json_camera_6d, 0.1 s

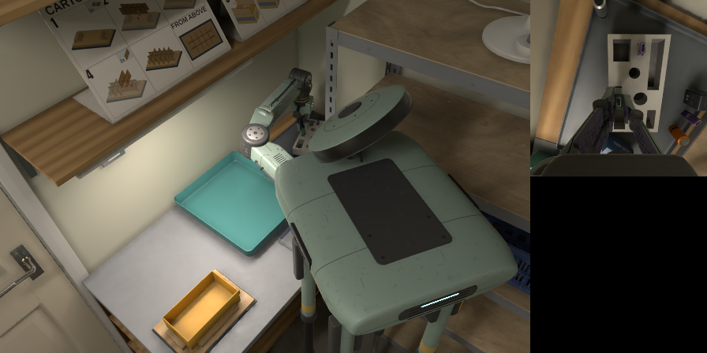R 160 -214 1884, 12 62 77, 93 19 -30, 12. Base. Camera 1300, -9 -70 -71
{"arm": {"position": [0.160, -0.214, 1.884], "rotation": [0.336, -0.757, 0.560, 0.934, 0.194, -0.298], "gripper": 0.012}, "base": [0.000, 0.000, 0.000]}

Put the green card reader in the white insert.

{"arm": {"position": [0.161, -0.207, 1.892], "rotation": [0.337, -0.757, 0.560, 0.934, 0.195, -0.299], "gripper": 0.008}, "base": [0.000, 0.000, 0.000]}
